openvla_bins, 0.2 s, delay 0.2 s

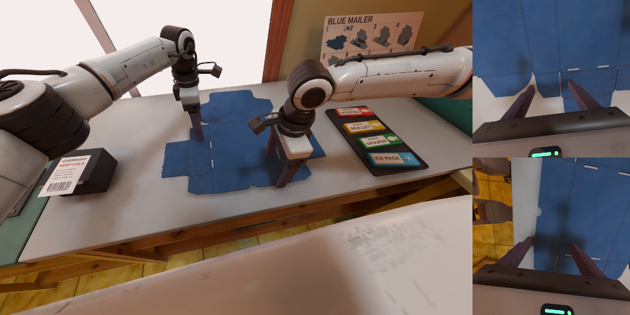R 117 30 471, 0 57 82, -15 -81 56, 101. L -135 -109 573, 0 60 80, 20 78 -59, 88. Base. Head -14 54. Camera 428, 0 -59 -81

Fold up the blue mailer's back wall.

128 131 133 128 128 128 201 128 132 133 128 128 128 175 128 128 128 128 128
